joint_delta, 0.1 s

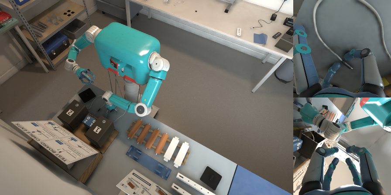R joints 0 49 -13 135 113 -49 -47, 291 -134 289, 10 99 -13, 18 11 98, 30, tips 0 -21 123, 22 0 123, 0 22 123, -21 0 123. L joints 51 14 -80 95 50 -86 -3, 302 12 -1, -1 1 -100, 5 100 1, 19, tips 0 17 111, 96 0 108, 0 -16 110, -94 0 111. Torso joints 470. Base. Camera 773 596 1337, -46 -26 -85, -51 86 2

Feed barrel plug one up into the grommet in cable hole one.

R500500500500500500500499i500500500m500500500r500500500 L499500500496502502497501t500498501i500500500m500501501r497500497
